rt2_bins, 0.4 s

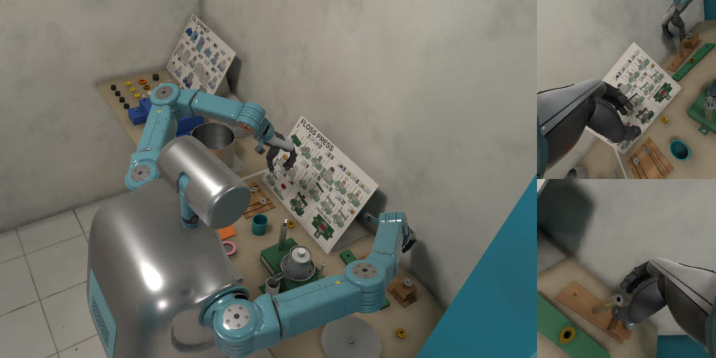R 728 -148 139, 0 0 -100, 100 0 0, 38, tips 15 20 124, 24 73 126, 6 73 125. L 507 216 288, 0 -1 -100, -98 19 0, 34, tips 15 -22 125, 24 -71 125, 6 -71 125. Base. Camera -200 -653 1264, 45 58 -68, 84 -53 10

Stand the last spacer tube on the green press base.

0 128 128 107 128 128 128 153 128 128 128 128 128 128 128 128 128 128 128 128 128 128 128 164 128 128 128 128 128 128 128 128 128 128 128 128
